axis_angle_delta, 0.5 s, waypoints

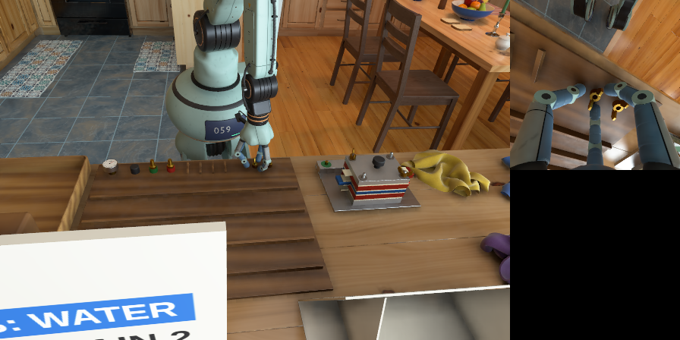R 275 20 23, 0 1 -100, 26 97 0, 33, tips 0 -25 147, 22 12 147, -21 12 147. Base. Camera 1040 -329 681, -70 32 -63, 38 92 5

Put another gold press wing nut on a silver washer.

position: 0.0 0.0 0.0; gripper: 1.4; thumb: 0.0 1.2 0.0; index: -0.8 -0.3 0.0; middle: 0.7 -0.5 0.0
base: 0.0 0.0 0.0
